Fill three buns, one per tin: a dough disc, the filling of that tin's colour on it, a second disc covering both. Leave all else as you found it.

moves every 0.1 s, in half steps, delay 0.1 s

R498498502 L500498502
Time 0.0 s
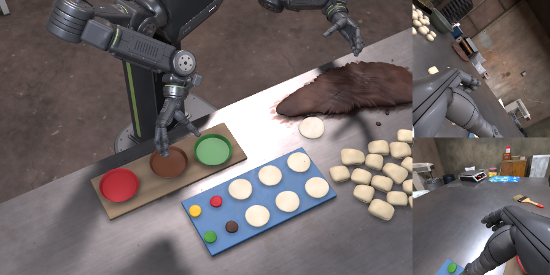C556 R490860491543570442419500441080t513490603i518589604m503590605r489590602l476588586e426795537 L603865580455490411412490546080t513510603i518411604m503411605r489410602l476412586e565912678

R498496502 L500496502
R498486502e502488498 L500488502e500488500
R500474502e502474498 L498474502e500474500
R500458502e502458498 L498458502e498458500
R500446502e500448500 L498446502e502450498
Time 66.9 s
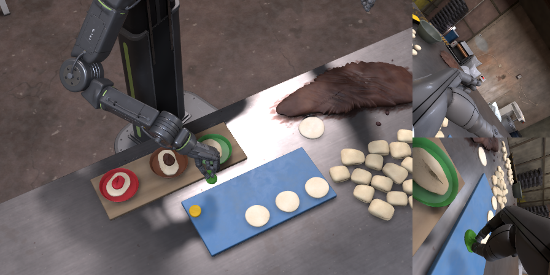C556 R508907502515587454595501532000t513533604i514545605m506537555r491535549l482535544e418862554 L603820580455490411412490546080t513510603i518411604m503411605r489410602l476412586e566868678

R503508627504462500500e468490526
R501520616504466500500e478496524
R501534592504472500500e490502521
R501546560
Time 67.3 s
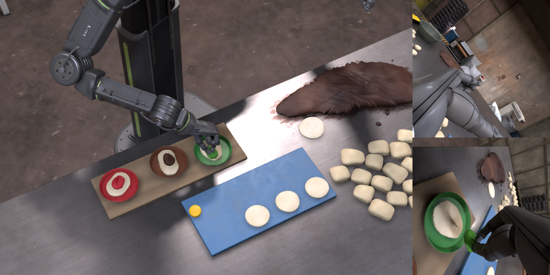C556 R508909522524588459586500551000t513533604i514545605m506537555r491535549l482535544e413860559 L603820580455490411412490546080t513510603i518411604m503411605r489410602l476412586e566868678

R500544530502490500500
R499536512
R498522504
hold
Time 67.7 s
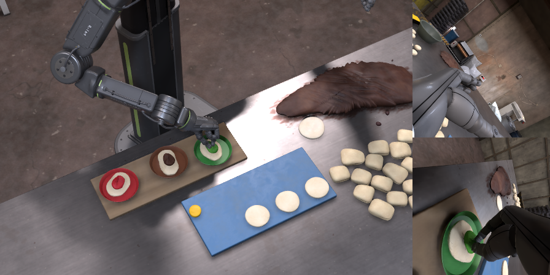C556 R509915528526589462583500556000t513533604i514545605m506537555r491535549l482535544e414861560 L603820580455490411412490546080t513510603i518411604m503411605r489410602l476412586e566868678

hold
hold
R500498500m500500501l500500501
R500496500t501502499i500498499m500500502r500500501
R500494500t500499500i499502500m500500505r500500503
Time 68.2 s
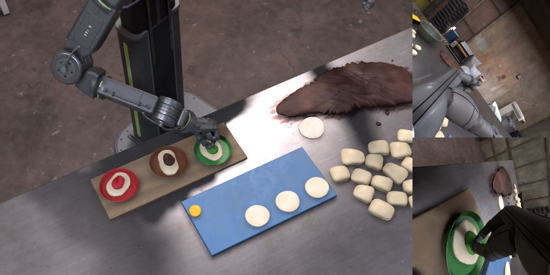C556 R509916528526589462583500556000t513532604i514545605m506537556r491535549l482535545e414861560 L603820580455490411412490546080t513510603i518411604m503411605r489410602l476412586e566868678

R500490502t500497501i499505501m500500505r500500504l500499503
R498486502t500497501m499500505
R498480502t500497501m500499503
R498472502m500500501r500500502l500500501
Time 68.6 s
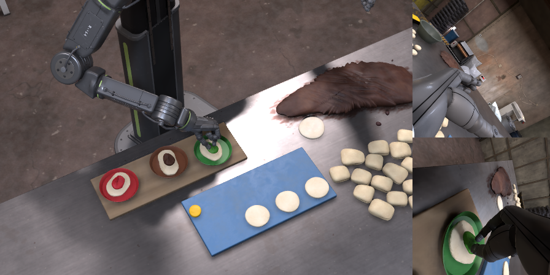C556 R509914528526589462583500556001t512530604i513549605m505537561r491535553l481534548e413861559 L603820580455490411412490546080t513510603i518411604m503411605r489410602l476412586e566868678

R500466502m500500501l500500501
R500464500
R500464500r500499501l501500501
R498474502
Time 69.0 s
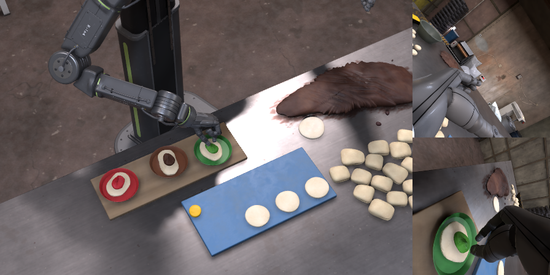C556 R509909528526589462583500556001t512529605i513550606m505537562r491535555l481534549e412859558 L603820580455490411412490546080t513510603i518411604m503411605r489410602l476412586e566868678

hold
R498496502
Rl500499501
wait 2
R507498488500504500500t500495500i499505500
R514496475500506500500t500491500i499509500
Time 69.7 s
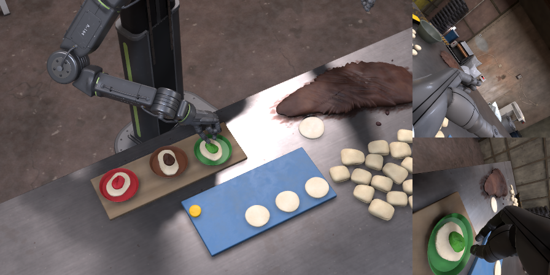C556 R509907528526589462583500556002t512529605i513550606m505537562r491534555l482533550e412859558 L603820580455490411412490546080t513510603i518411604m503411605r489410602l476412586e566868678

R526496454498512500500e537522489
R537496435496516498500
R551498414496522498500
R560498398496526498500
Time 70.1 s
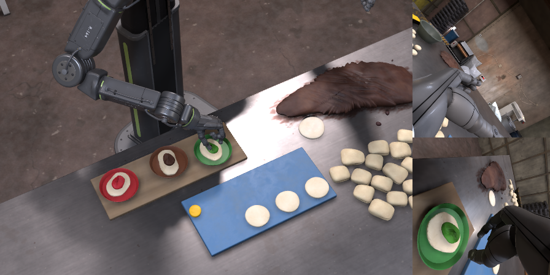C556 R513907520523588460587500550014t512520605i513558606m505537562r491534555l482533550e419863555 L603820580455490411412490546080t513510603i518411604m503411605r489410602l476412586e566868678

R565500389496528498500
R567502385494528498500e599526465
R567504385494528498500
R567504385494528498500
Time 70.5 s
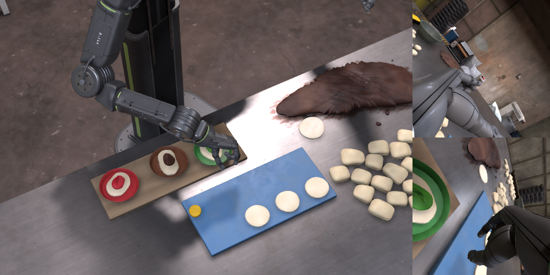C556 R524908501518587455593500536015t512520605i513558606m505537562r491534555l482533550e435867549 L603820580455490411412490546080t513510603i518411604m503411605r489410602l476412586e566868678

R565504387494530498500
R562506390494528498500
R553516406494524500500
R542524427494518500500
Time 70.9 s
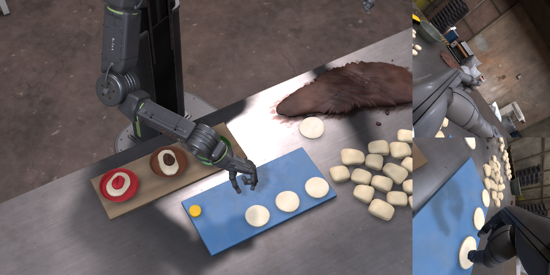C556 R534909482511586451598500521015t512520605i513558606m505537562r491534555l482533550e451867542 L603820580455490411412490546080t513510603i518411604m503411605r489410602l476412586e565868678

R525530456496512500500
R512528479
R504520494
R500510500
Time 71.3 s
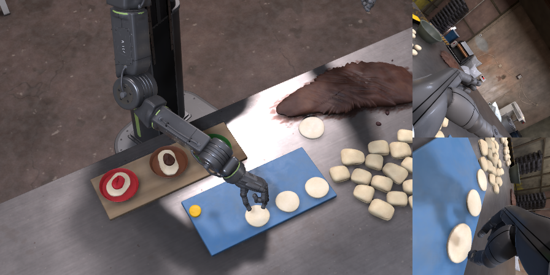C556 R539914474508585449599500515015t512520605i513558606m505537562r491534555l482533550e458866541 L603821580455490411412490546080t513510603i518411604m503411605r489410602l476412586e565868678

hold
hold
hold
R498506498
R500514496
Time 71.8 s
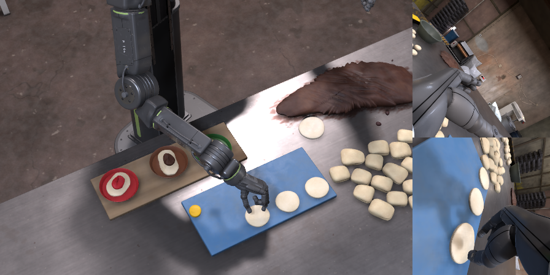C556 R539915474508585448599500514015t512520605i513558606m505537562r491534555l482533550e459866541 L603820580455490411412490546080t513510603i518411604m503411605r489410602l476412586e565868678

R500524496
R500530496
R500528498
R498520500
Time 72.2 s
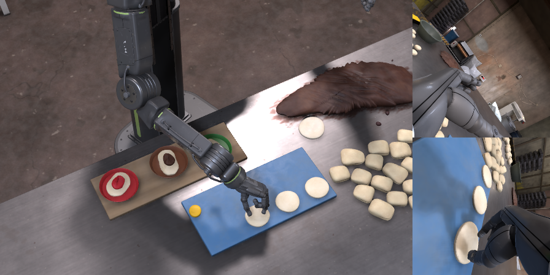C556 R539919473508585448599500514015t512520605i513558606m505537562r491534555l482533550e461866540 L603820580455490411412490546080t513510603i518411604m503411605r489410602l476412586e565868678

R498510502
R498506502
hold
Rt502504500i501496500
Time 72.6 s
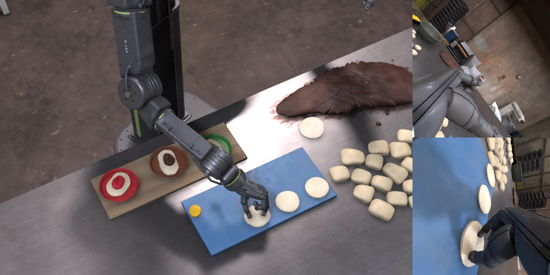C556 R539920473508585448599500514015t511520605i512559606m505537562r491534555l482533550e461866541 L603820581455490411412490546080t513510603i518411604m503411605r489410602l476412586e565868678

Rt502507500i501494500
hold
Rt501506500i500494500
Rt501506500i500493500
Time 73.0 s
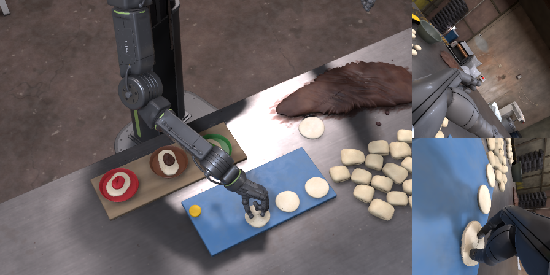C556 R539920473508585448599500514008t511525605i513554606m505537562r491534555l482533550e461866541 L603820581455490411412490546080t513510603i518411604m503411605r489410602l476412586e565868678

Rt502506500i501493500
Rt502503499i501496499
Rt503509498i502490497m500500499r500500499
Rt503514496i503485495m500500497r500500497l501500498
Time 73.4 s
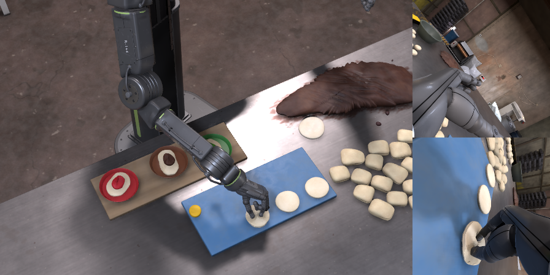C556 R539920473508585448599500514003t511528605i513550606m505537562r491534555l482533550e461866541 L603820580455490411412490546080t513510603i518411604m503411605r489410602l476412586e565868678

Rt503516495i503483494
Rm500500497
Ri501488495m500500497r500500498l501500498
Rr500500498
Rm500500497r500500498l500500498
Rr500500498l500500498
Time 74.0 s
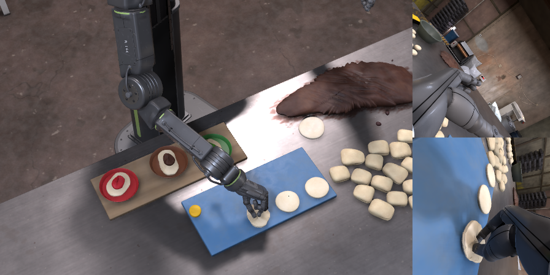C556 R539920473508585448599500514000t511533604i514545605m505537556r492534551l482533546e461866541 L603820580455490411412490546080t513510603i518411604m503411605r489410602l476412586e565868678

Rm500500498r500500498
Ri502489495m500500498r500500498l500501498
R498498500t503509497i502491496m500500498r500501498
R498494500t502507498i501492497m500500498
R498480500i501493498m500501498l500501499
R498460502t502506498r500501499
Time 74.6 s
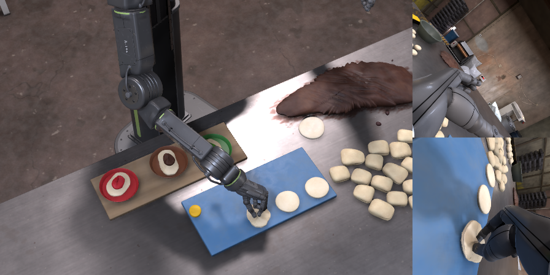C556 R539920473508585448599500514000t511532604i514545605m505537553r492534548l482534544e461866540 L603820580455490411412490546080t513510603i518411604m503411605r489410602l476412586e565868678

R494434502t502506498i501494498e484500499
R488410505500502500500m500500501
R463404511500506500500r500501500
R428416521500512500500m500499502l500500501
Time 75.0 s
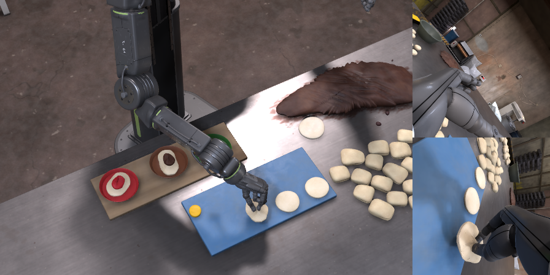C556 R537907474507585448599500513000t511532604i514545605m505538553r492535548l482535543e456866540 L603820580455490411412490546080t513510603i518411604m503411605r489410602l476412586e565868678

R397442530502518500500t502506498r500500501
R377468537502522500500
R367486538504524500500e393506556
R365496538504524500500e397504564
